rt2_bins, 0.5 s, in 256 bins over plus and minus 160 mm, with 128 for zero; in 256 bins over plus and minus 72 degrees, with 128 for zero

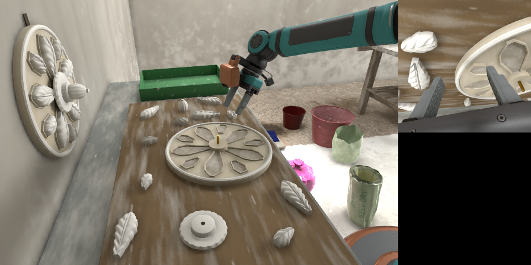R 614 -376 80, 46 26 -85, -49 87 0, 64. Camera 700 495 488, 3 -86 -50, -100 -2 -4

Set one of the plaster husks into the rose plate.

0 127 92 119 128 128 127 104
